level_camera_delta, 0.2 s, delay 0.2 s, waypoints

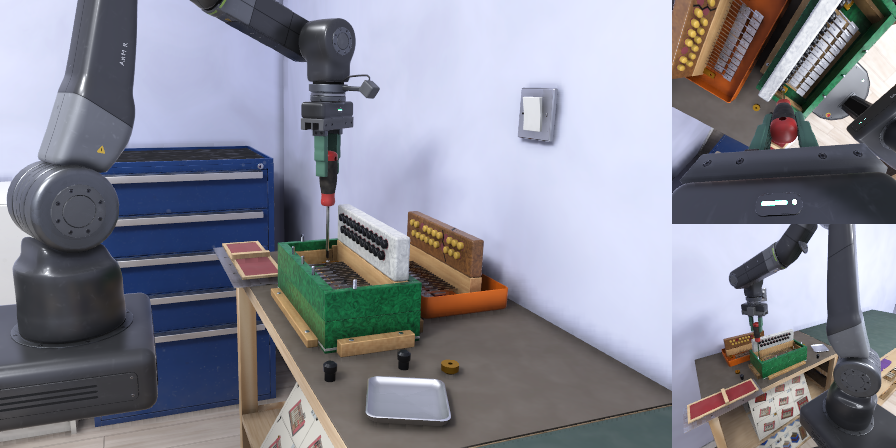R -13 151 1078, 0 100 0, -49 0 -87, 31. Base. Camera 387, 0 23 97, 100 -1 0

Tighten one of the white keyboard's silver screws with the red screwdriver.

R501500500500404501492 B500499500
